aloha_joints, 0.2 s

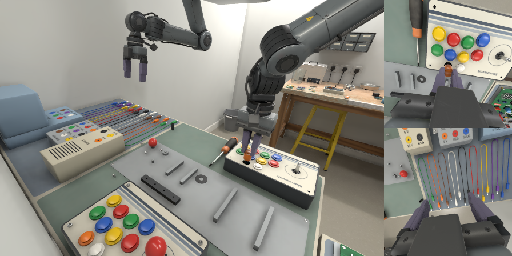R joints -31 -6 8 136 8 -95 -19, 275 -290 223, 17 0 -99, 0 -100 0, 94. L joints 66 50 -120 110 -46 -30 -39, 292 261 99, 0 0 -100, 0 100 0, 17. Torso joints 653. Base. Camera 750 375 400, -71 -51 -48, -60 80 4
[1.145, 0.879, -2.093, 1.915, -0.810, -0.517, -0.672, 0.19, -0.545, -0.112, 0.146, 2.381, 0.144, -1.660, -0.329, 1.00, 0.653, 0.000, 0.000, 0.000]

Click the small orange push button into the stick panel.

[1.121, 0.862, -2.095, 1.879, -0.781, -0.516, -0.692, 0.00, -0.545, -0.112, 0.147, 2.381, 0.144, -1.661, -0.330, 1.00, 0.653, 0.000, 0.000, 0.000]
